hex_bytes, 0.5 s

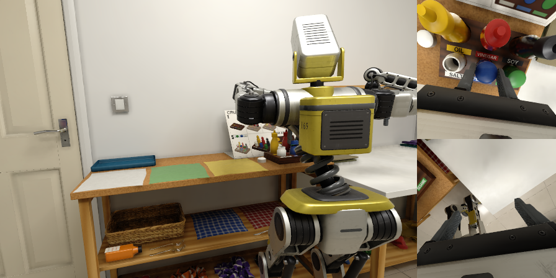R 716 109 1018, 0 100 0, 98 0 -22, 110. L 432 201 1165, -5 98 20, 97 0 24, 42. Base. Camera 301, -1 15 99, 100 4 0

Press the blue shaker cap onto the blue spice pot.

8008008008008008000007F97F4827800800800B63800800800
